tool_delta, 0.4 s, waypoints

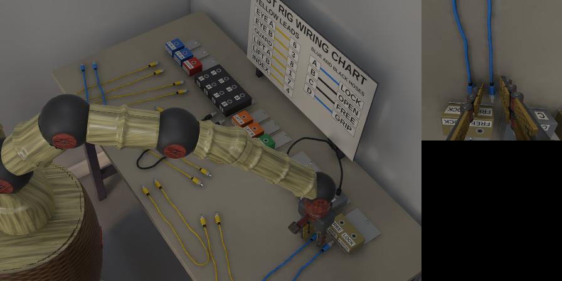R 305 1479 847, 10 99 9, -66 0 75, 33. Base. Camera 1502, 1 78 63, 100 -1 0

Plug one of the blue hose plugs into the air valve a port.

R501501503500501500467 B501500500
